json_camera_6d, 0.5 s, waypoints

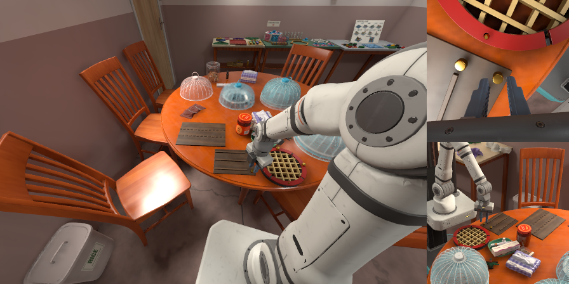R 184 117 650, 0 68 73, 45 65 -61, 23. Camera 597, 0 -68 -73
{"arm": {"position": [0.184, 0.117, 0.650], "rotation": [0.892, -0.328, 0.312, 0.452, 0.653, -0.608], "gripper": 0.023}}

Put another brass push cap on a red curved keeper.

{"arm": {"position": [0.184, 0.131, 0.665], "rotation": [0.892, -0.328, 0.312, 0.453, 0.652, -0.608], "gripper": 0.023}}
